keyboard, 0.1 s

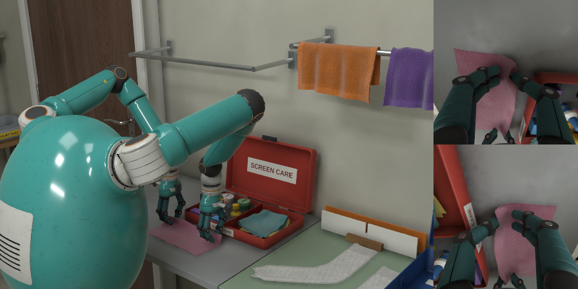R -40 815 1596, 0 100 0, -67 0 -74, 19, tips 0 -19 146, 12 18 147, -12 17 147. L -181 815 1729, 1 100 0, 67 -1 74, 19, tips 0 19 145, 12 -18 146, -12 -17 146. Base. Camera 846, -1 31 95, 100 4 0

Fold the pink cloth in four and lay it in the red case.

R> d1 r5 w1 z4 index 0 2 0 middle 0 2 0 L> r6 z4
